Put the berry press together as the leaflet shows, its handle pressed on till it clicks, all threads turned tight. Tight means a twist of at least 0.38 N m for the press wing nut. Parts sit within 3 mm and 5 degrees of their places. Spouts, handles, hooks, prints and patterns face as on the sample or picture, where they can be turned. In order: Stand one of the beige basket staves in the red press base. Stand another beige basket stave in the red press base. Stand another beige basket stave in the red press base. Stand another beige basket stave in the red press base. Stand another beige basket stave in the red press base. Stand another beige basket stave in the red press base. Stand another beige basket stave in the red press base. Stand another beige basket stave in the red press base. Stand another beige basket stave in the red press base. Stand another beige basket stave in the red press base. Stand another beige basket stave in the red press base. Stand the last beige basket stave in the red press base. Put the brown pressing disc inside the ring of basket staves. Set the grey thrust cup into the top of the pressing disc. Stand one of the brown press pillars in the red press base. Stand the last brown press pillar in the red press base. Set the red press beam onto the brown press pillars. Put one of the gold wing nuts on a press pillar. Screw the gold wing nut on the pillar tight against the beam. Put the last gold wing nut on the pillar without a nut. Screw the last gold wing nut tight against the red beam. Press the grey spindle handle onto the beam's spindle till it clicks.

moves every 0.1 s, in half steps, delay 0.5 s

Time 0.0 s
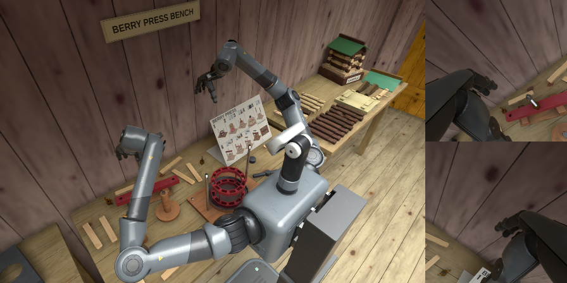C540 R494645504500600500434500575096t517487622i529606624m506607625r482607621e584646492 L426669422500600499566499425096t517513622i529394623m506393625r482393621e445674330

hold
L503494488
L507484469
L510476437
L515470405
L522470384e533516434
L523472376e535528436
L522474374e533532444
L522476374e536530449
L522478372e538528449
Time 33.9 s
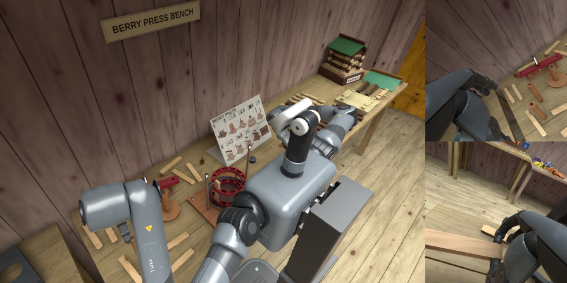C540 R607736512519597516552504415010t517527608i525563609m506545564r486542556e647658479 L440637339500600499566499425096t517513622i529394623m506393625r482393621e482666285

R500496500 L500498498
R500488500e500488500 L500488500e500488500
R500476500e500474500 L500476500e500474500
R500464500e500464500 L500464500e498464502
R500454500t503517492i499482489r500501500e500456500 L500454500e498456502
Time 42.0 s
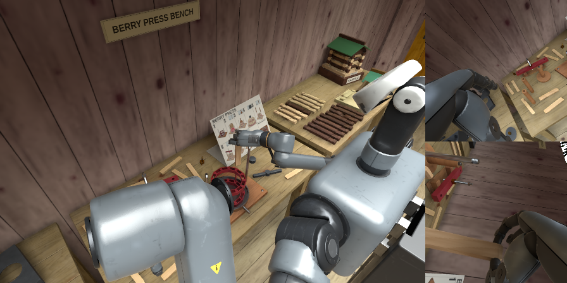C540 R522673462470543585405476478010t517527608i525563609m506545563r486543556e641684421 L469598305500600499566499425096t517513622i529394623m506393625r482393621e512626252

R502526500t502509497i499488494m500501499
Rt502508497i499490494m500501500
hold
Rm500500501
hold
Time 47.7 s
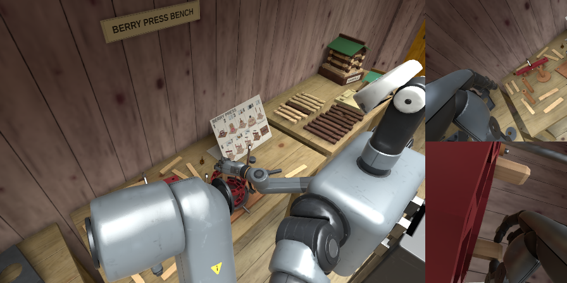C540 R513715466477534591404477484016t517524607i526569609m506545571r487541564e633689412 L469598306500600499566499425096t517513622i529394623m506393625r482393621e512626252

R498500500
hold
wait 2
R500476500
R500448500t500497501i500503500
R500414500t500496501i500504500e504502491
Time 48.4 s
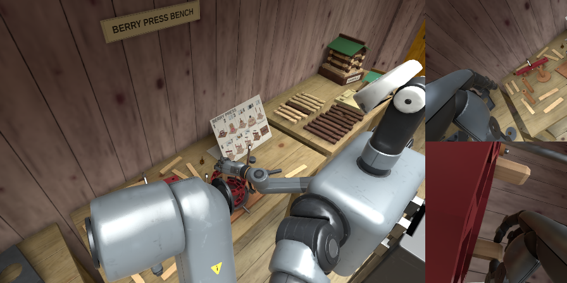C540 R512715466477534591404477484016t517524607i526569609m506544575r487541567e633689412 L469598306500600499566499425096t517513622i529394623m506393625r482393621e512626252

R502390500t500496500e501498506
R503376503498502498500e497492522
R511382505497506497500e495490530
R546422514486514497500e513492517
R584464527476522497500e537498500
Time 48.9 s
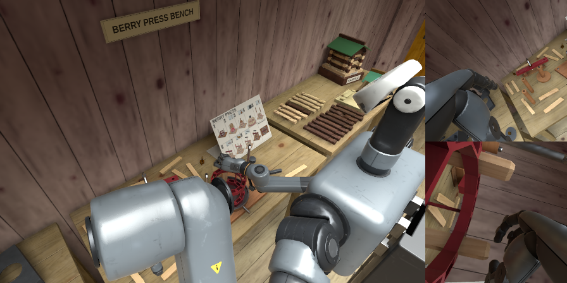C540 R512704466476534591404476484019t517522608i526571609m506544575r487541567e634689410 L469598306500600499566499425096t517513622i529394623m506393625r482393621e512626252

R611486535468526497500
R625494538466530498500
R629500539463532500500
R626506540463532502500
R626512540465532502500
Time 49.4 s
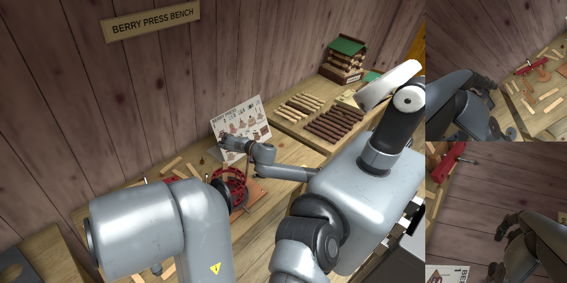C540 R522681469485544589403478495022t517520607i526573609m506544575r487541567e637687415 L469598306501600499566499425096t517513622i529394623m506393625r482393621e512626251

R626516540464532504500
R628520541464532506500
R628526543463534508500
R626534540465534511500
R624542540466532513500
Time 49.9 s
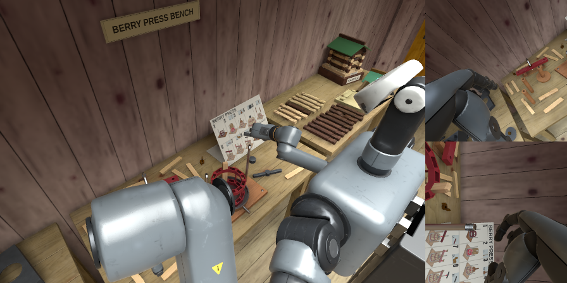C540 R557682478506571570406481527022t517520607i526573609m506544575r487541567e652686408 L469598306500600499566499425096t517513622i529394623m506393625r482393621e512626252

R619550537468530515500
R615560536469530518500
R608572532469532518500
R600584530469532520500
R587598525472530523500
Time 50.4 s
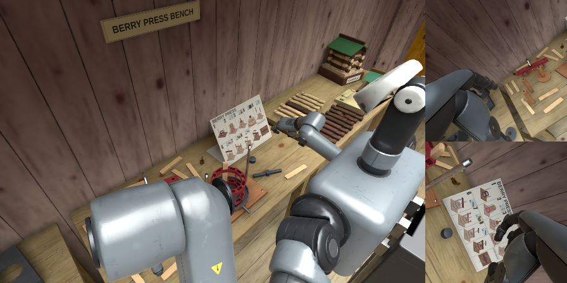C540 R590691488514591539420487558022t517520607i526573609m506544575r487541567e662684399 L469598306500600499566499425096t517513622i529394623m506393625r482393621e512626252

R573608520474528523500
R558618517474530523500
R543620511476530523500
R527604506483524521500
R514584503488518518500
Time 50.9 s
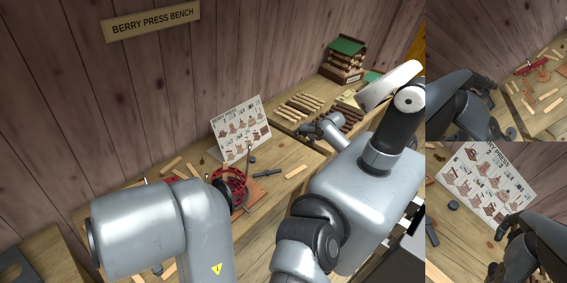C540 R618712496502600508441495581022t517520607i526573609m506544575r487541567e665683393 L469598306500600499566499425096t517513622i529394623m506393625r482393621e512626252

R506560501491514512500
R502540500494510509500
R500520500
R500506500
hold
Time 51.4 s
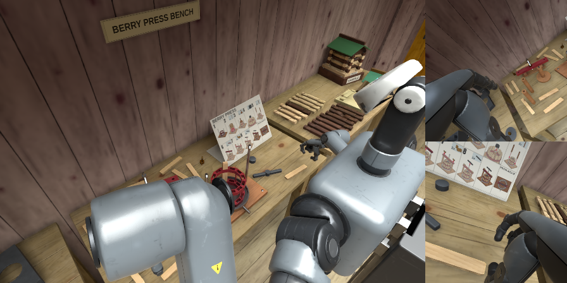C540 R628741499480597490462502592022t517520607i526573609m506544575r487541567e660686394 L469598306500600499566499425096t517513622i529394623m506393625r482393621e512626252

hold
R498524498
R498548498
R498550500500502500500
R500540500
R500534500
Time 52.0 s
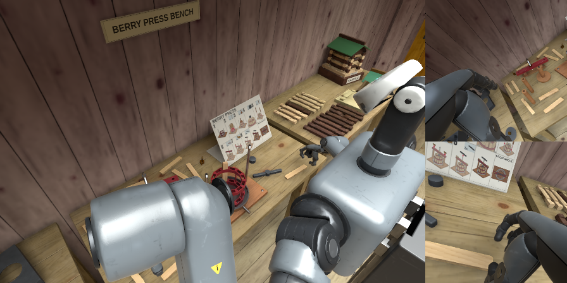C540 R628746499476596488466503594022t517520607i526573609m506544575r487541567e658686395 L469598306500600499566499425096t517513622i529394623m506393625r482393621e512626252

R500528498
R500516498
hold
hold
Rt501503500i500497500
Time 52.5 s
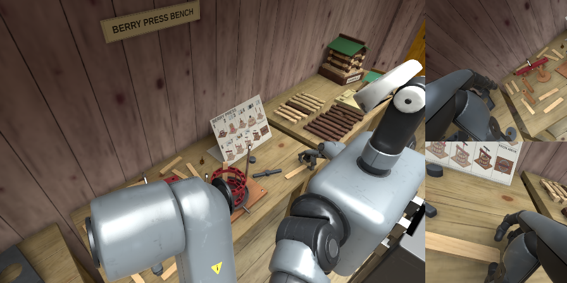C540 R627757499476596488467503594022t517520607i526573609m506544575r487541567e655687397 L469598306500600499566499425096t517513622i529394623m506393625r482393621e512626252

Rt501505500i500495500
hold
Rt500503500i500495500
Ri500495500
Rt500502500i500495500
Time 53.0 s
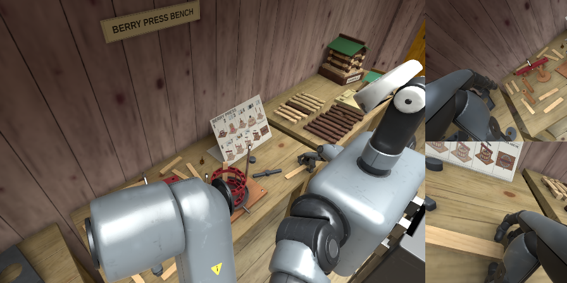C540 R627760499476596488467503594021t517520607i526572609m506544575r487541567e655687397 L469598306500600499566499425096t517513622i529394623m506393625r482393621e512626252

Rt500503500i500496500
Rt500501499i500498499
Rt500507498i499494497m500500498r500500498
Rt501512496i499489494m500500497r500500497
Rt501512496m500500497r500500497
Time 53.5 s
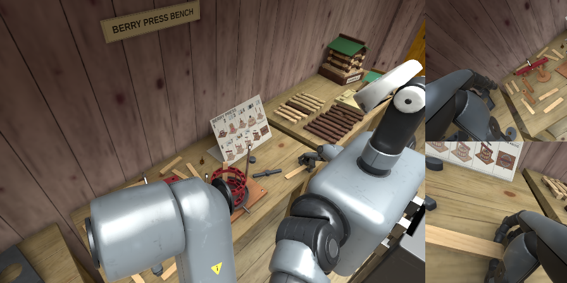C540 R627760499476596488467503594012t518525608i526564609m506544575r487541567e655687397 L469598306500600499566499425096t517513622i529394623m506393625r482393621e512626252

Rt501506498i499493497m500500497r500500497
Rt501504499i500495498m500500497r500500497
Rm500500497r500500497
Rm500500497r500500497
Rt501505498i500493497m500500497
Ri499493496m500500497r500501497
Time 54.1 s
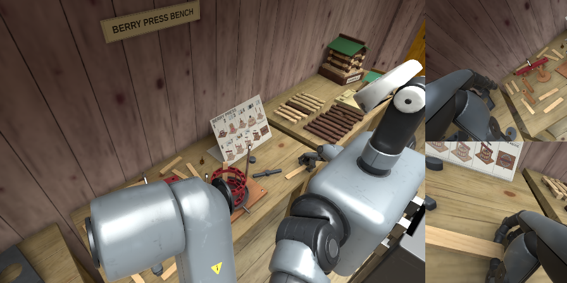C540 R627760499476596488467503594010t517527607i525563609m506544571r487541564e655687397 L469598306500600499566499425096t517513622i529394623m506393625r482393621e512626252

Rt501508497i499490496m500500497
Rm500501498
Rm500501498r500501499
hold
hold
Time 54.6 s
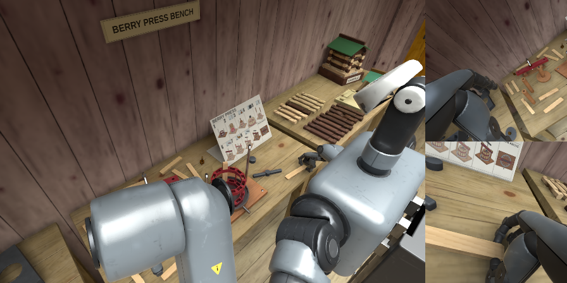C540 R628760499476596488467503594010t517527607i525564609m506544566r487541559e655687397 L469598306500600499566499425096t517513622i529394623m506393625r482393621e512626252

R500478500
R500452502500498498500
R499426504506496493500e508498481
R493406503511492486500
R487392501517488477500t502509497i499489495
R479386503523484470500t502511495i499487493
